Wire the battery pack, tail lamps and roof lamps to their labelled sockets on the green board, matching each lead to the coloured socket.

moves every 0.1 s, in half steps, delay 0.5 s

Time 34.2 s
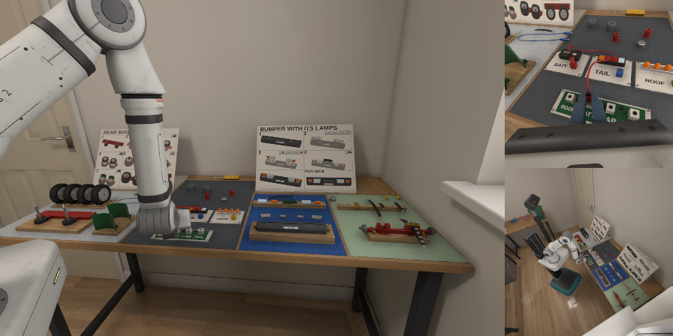C519 R438602408483557580598499522009e445475358

R501504502496500500511
R501502502
hold
hold
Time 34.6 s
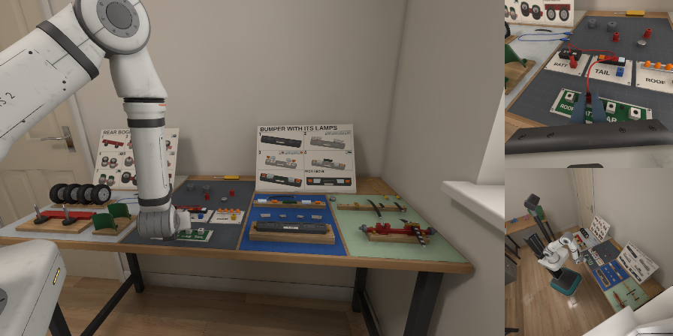C519 R438602408482556581598499522009e446477359

hold
hold
R500490491
R501480484497498499500
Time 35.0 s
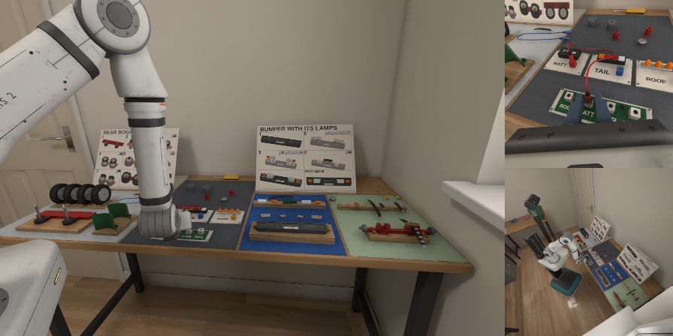C519 R438602408482557580598500522020e445476359

R498468483493494499500
R494456488488488499500
R486448498480480497500
R477448512473472496512
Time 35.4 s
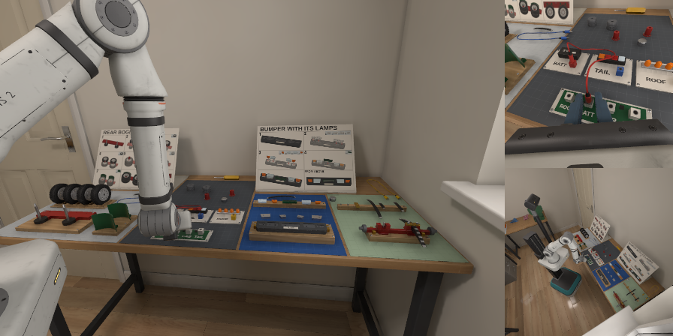C519 R438602408482557580598500522020e445475358

R468456530467464492500
R464466543465460489500
R464476552467458483500
R461484556469454480500
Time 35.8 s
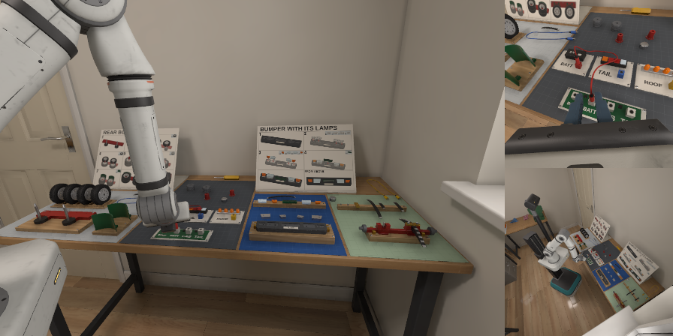C519 R436593405476564573595501530020e436464351

R460492558473454478500
R463496559476456474500
R466500560479456468500
R467502562484458463500
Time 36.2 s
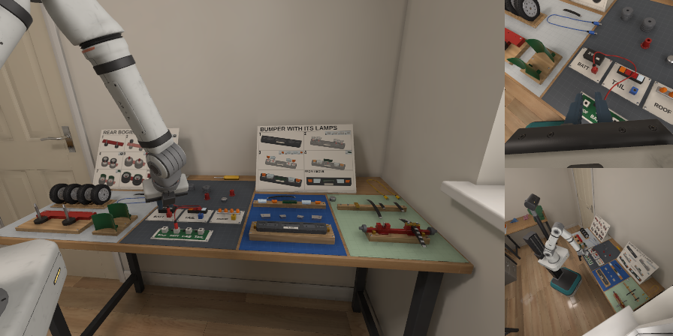C519 R428585416466584542581504559020e421456351

R467504564486460460500
R470506565487462457500
R470508565488464454500
R471510566490466454500
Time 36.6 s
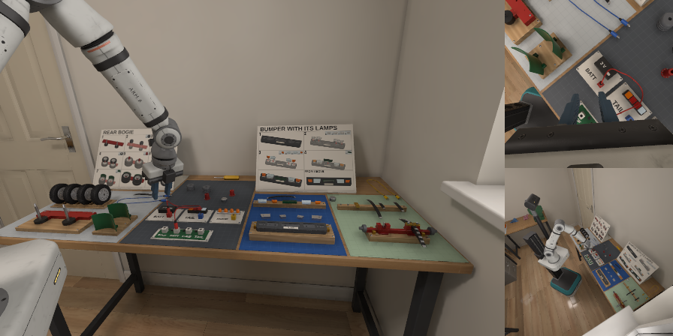C519 R421584427473595518560502580032e411458361

R473514566490468454500
R475520565489470452500
R478528563491472451500
R479532560492474453500
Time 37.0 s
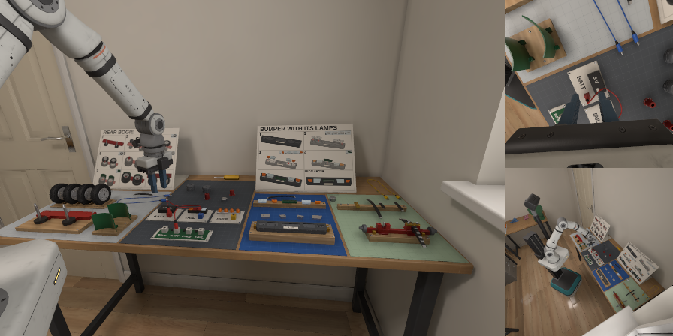C519 R414585442501600504535496594032e400464372

R483534549492480459500
R486532539494486467500
R492526524496490479500
R494518514498494487500
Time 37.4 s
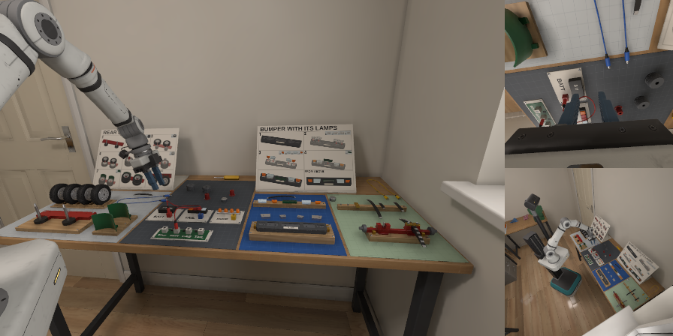C519 R408590458540592500509496600032e387475384

R498510505
hold
hold
hold
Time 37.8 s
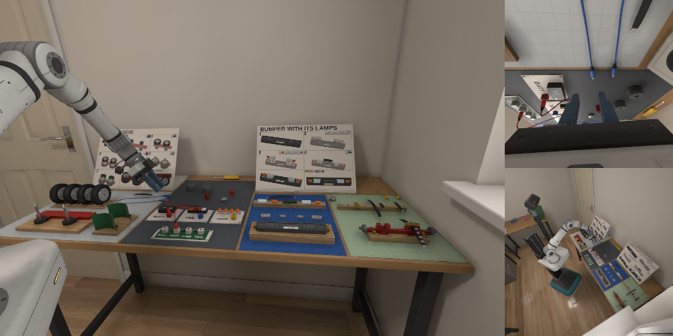C519 R405596465557582500500500600032e378489393

hold
hold
R499510503498500501490
R499524503499498503500
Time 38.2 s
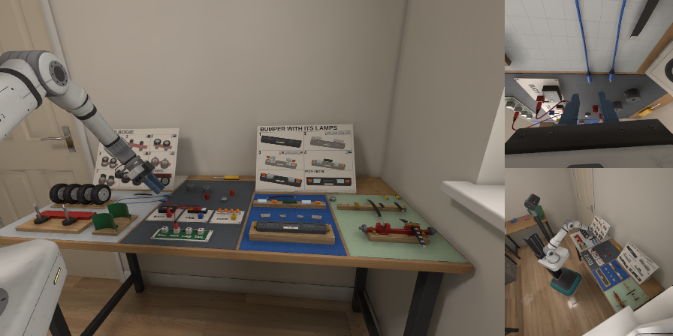C519 R405597466559581501499500600032e377491394

R499540503
R499546503501498502500
R497540504
R499528503500498500500
R500514500
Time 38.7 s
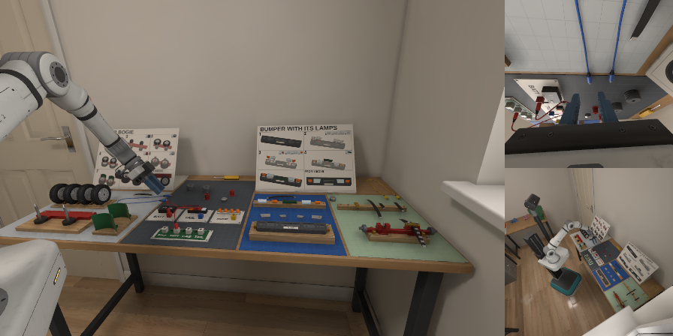C519 R405601466558581501498501600022e378492395

hold
hold
R500502500500500500478
hold
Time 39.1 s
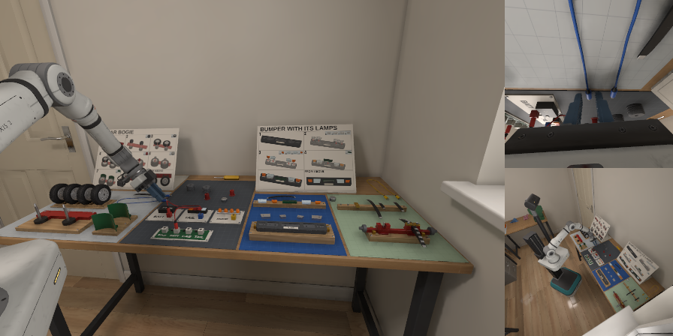C519 R405608467558581502497500600022e377497397

hold
hold
R500502496
hold
hold
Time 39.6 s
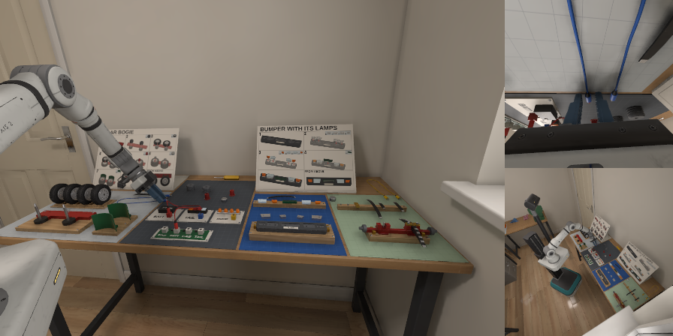C519 R405608467558581502496500600020e377498397

hold
R501490502
R502476504
R504450507504502503500
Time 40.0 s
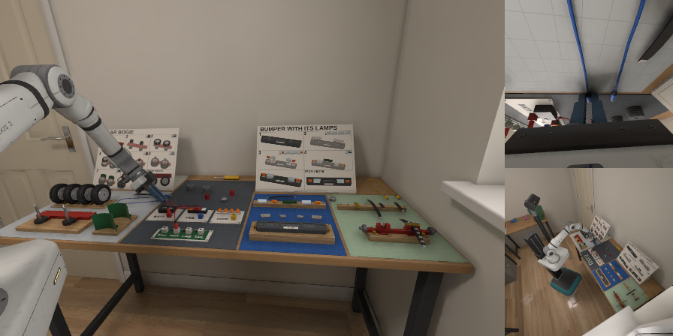C519 R405608467558581502496500600009e377498397

R506428508507504505500
R513404512511506508500
R518388513512508510500
R523378518515510512500
R524374521518510513500
R527372522521510514500
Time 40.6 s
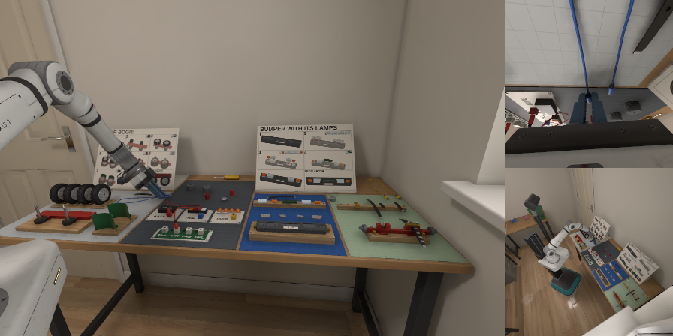C519 R405599468557582504498497600009e378491394

R526372520519512515500
R525372519519512515500
R521374519519512515500
R517372516517512516500
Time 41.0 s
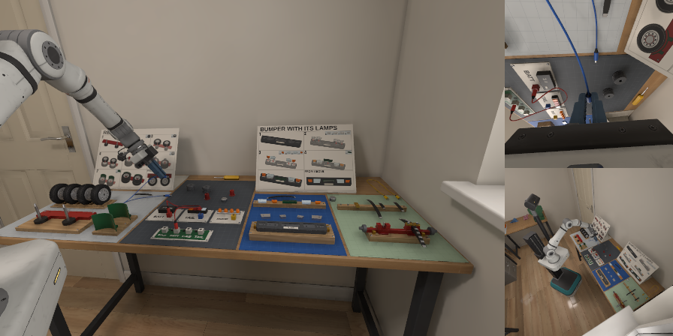C519 R409576471551586509504488599009e384477385

R513372512517512516500
R506374508517512516500
R498378505517512516500
R491392505515512517500
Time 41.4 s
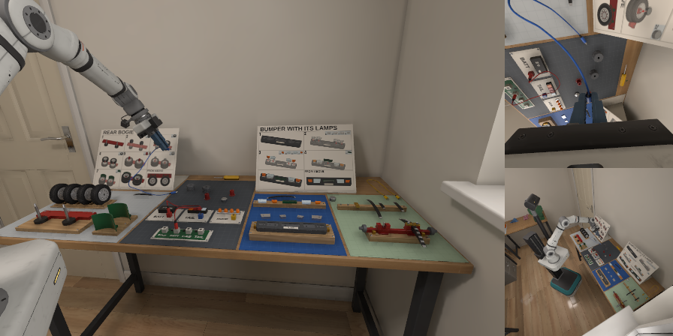C519 R415545475541589519516473595009e389466375

R488410506515512517500
R488434506515510517500
R487456505516510519500
R488478504514512520500
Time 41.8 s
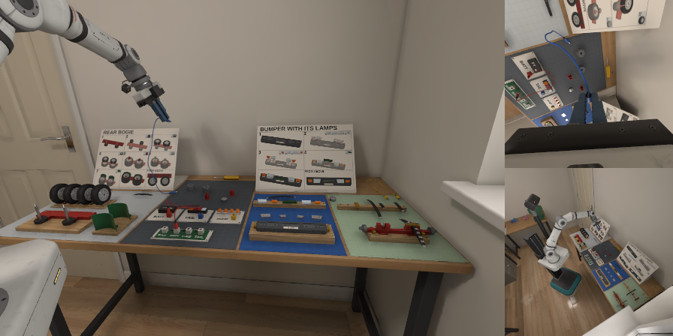C519 R417518477532591527528463589009e391460369

R492496502514512520500
R497512495514512520500
R502526486514512520500
R504540482514512520500
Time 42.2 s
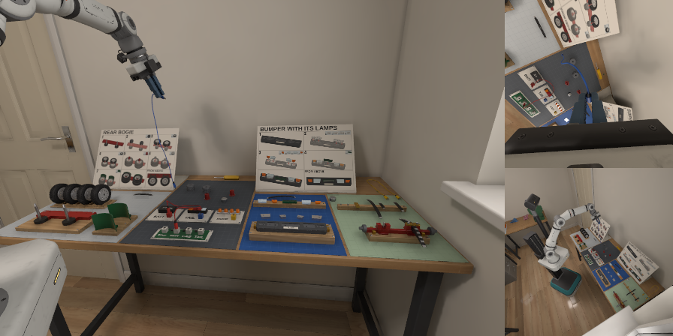C519 R414502478522591536540458581009e392458365

R506556481513512520500
R515570477513512520500
R521578471513510520500
R530584462511510521500
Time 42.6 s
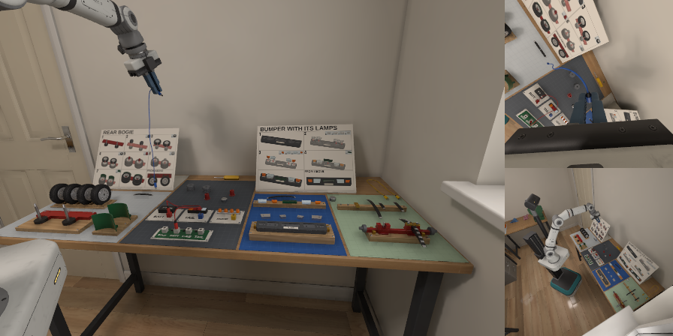C519 R413504478514589543552456573009e393454359

R536584457511510521500
R543586449511510521500
R547584442511512521500
R549584441509512522500
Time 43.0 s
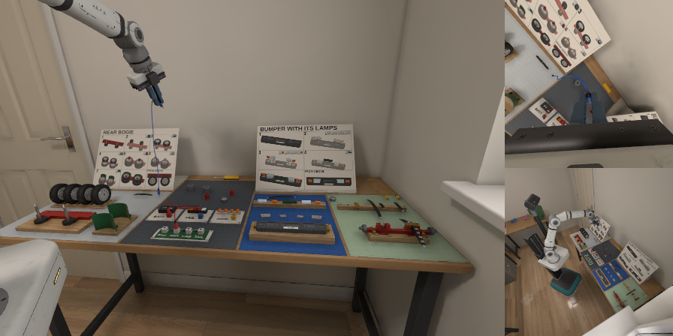C519 R415517473505586551565458564009e396450352

R550584443509510522500
R550586443509510522500
R548584444509510522500
R548584444509508522500
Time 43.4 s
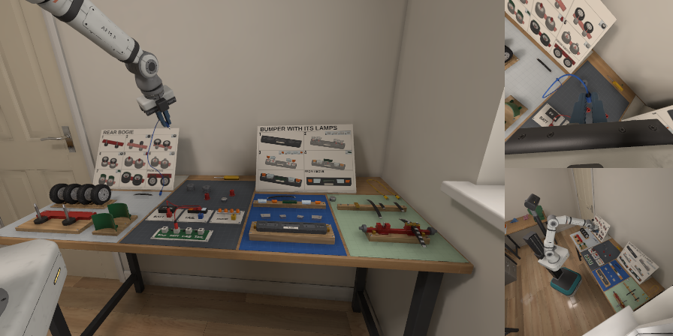C519 R423535463495581559575464555009e401449348

R548584444510508524500
R548584444510508524500
R547582447509508522500
R543582451506508521500
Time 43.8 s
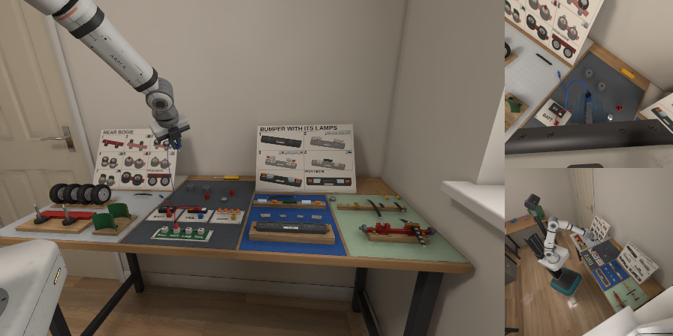C519 R434554451487575565585474546009e410451349

R537582459506506521500
R526570471505504518500
R515558481504504512500
R506540490501502506500
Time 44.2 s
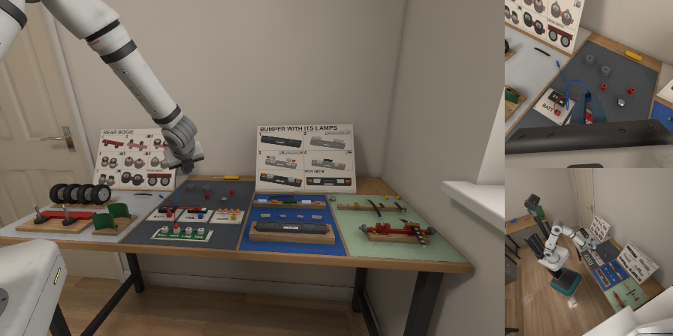C519 R446575437478566572591488539009e425459354

R503524496
hold
hold
hold
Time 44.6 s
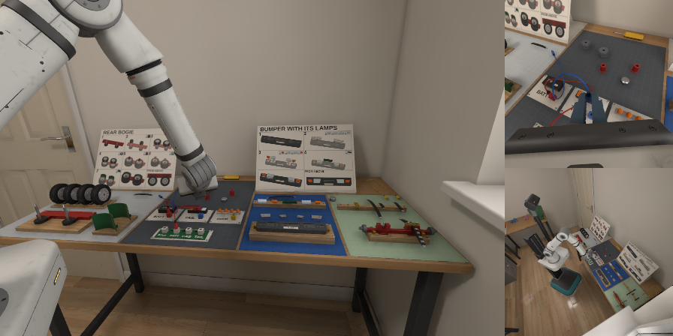C519 R452589430472560575593499536009e440471358

hold
hold
hold
R500500500
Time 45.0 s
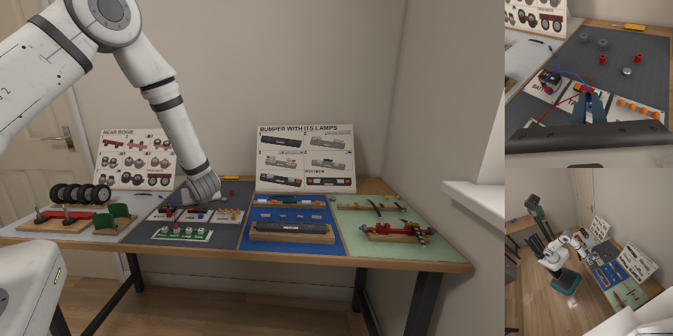C519 R452594430472559575594500535009e442474359

hold
R499506498503500501500
R499516498504500500500
R501524497504500500500
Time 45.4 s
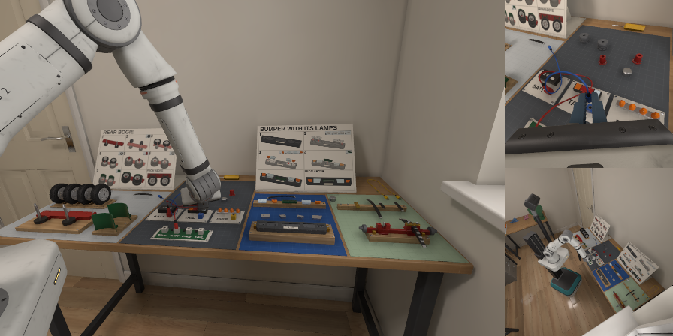C519 R452593430472559575594500535009e441473359

R500528500
R499526498
R500520500
R500516500
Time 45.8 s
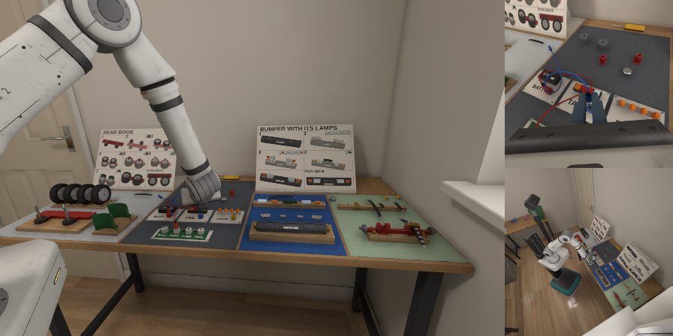C519 R452595429472558576594500535009e443475360

R500514500
R500516500
R500518500
R500516500
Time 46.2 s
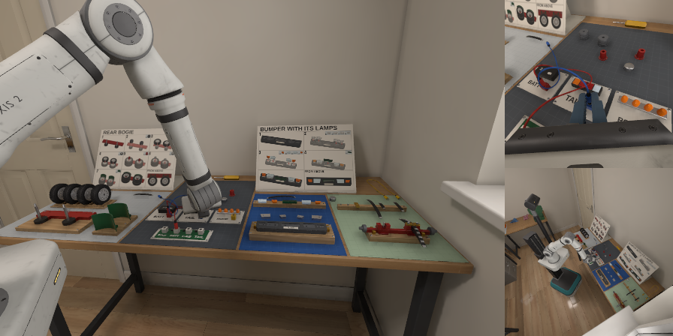C519 R452600429471557577594499535009e445480362

hold
hold
R498508501
R498504501496502500511
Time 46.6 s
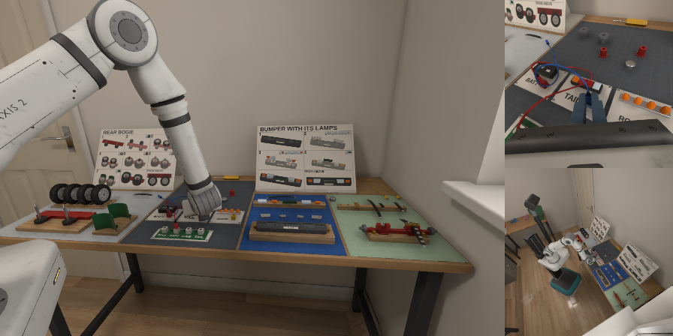C519 R452602429471556578594499535009e447481363

hold
R498502501497500499500
hold
hold
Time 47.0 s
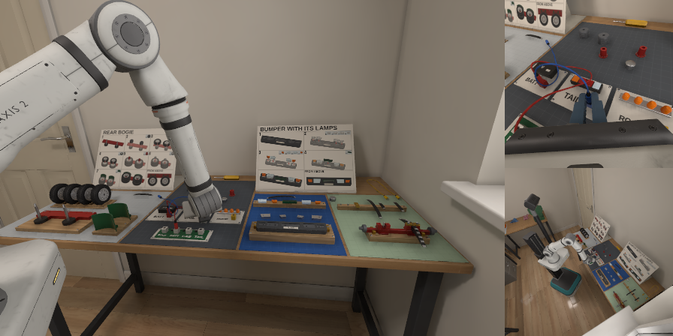C519 R452602429471556578594499535009e447482363

hold
R500500500
hold
hold
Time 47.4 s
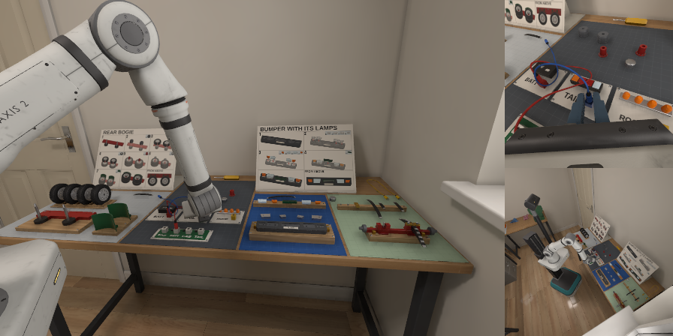C519 R452602429472557577594500535020e446481363

R503492492
R505482484499500498500
R503470480500496491500
R500462482501490484500
R495456487500484478500
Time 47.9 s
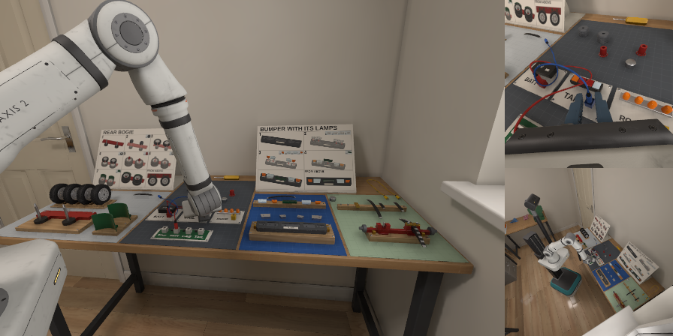C519 R452602429472557577594500535020e446481363

R492454493498480470512
R485460505498474461500
R477468516499468453500
R474476524499464453500
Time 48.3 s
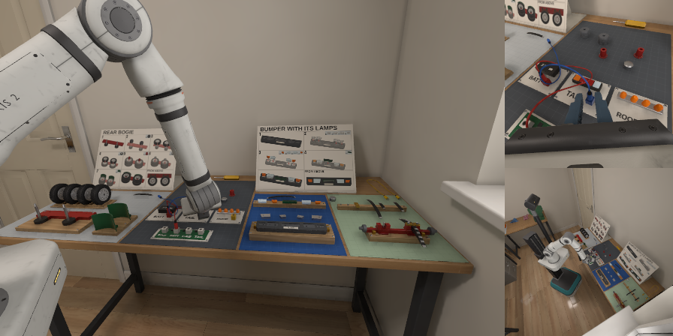C519 R452596425473559576592492539020e444475359

R472480525498462456500
R471484526497462459500
R470486529497460459500
R470492529497458459500
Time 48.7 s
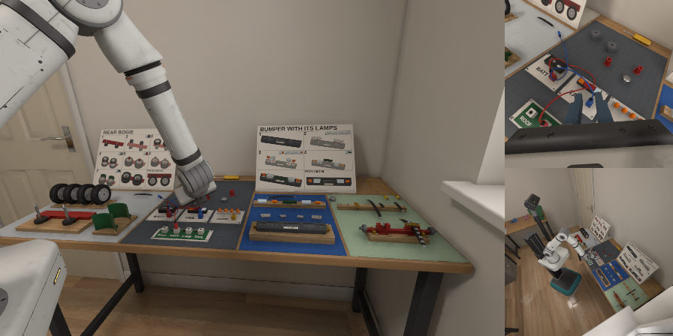C519 R449588427477567571578470554030e434465355

R468494530498456461500
R468494530500456464500
R465496529500454464500
R465496529499454467500
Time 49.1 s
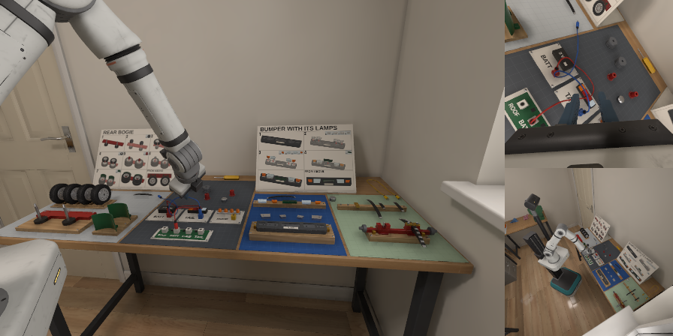C519 R443584432481576563546451574032e425461357

R466498531500452469500
R468498530501452470500
R468500530501450470500
R464500532502448472500
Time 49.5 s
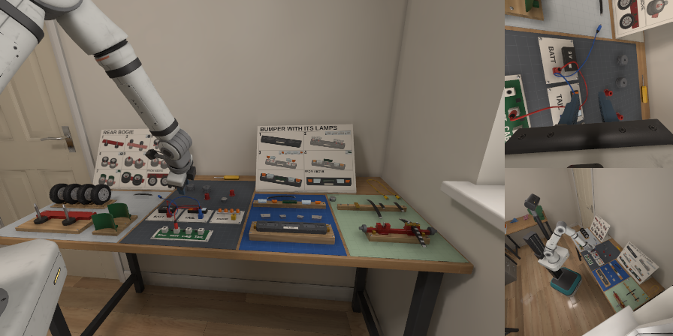C519 R436583439483581556504444583032e418460360

R464500532502448474500
R466500531503448476500
R466500531504448478500
R464502532505448479500
